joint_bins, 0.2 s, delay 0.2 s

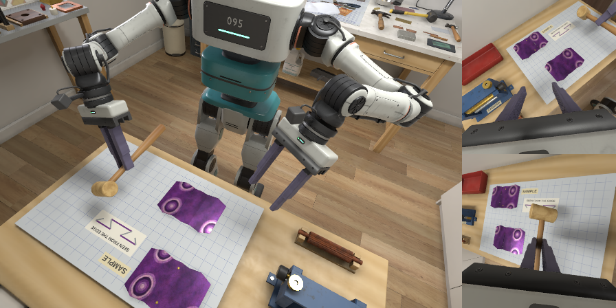R joints 63 32 -49 91 -110 87 52, 571 -115 966, 25 37 -89, -5 -92 -40, 15. L joints 66 61 -51 110 -100 81 9, 526 251 1021, 41 -28 -87, -56 -83 -1, 70. Torso joints 374. Base. Camera 847 256 1491, -63 -19 -75, -39 92 9

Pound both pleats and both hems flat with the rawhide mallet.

138 119 113 110 112 134 120 0 128 128 128 128 128 128 128 138 128 128 128 128
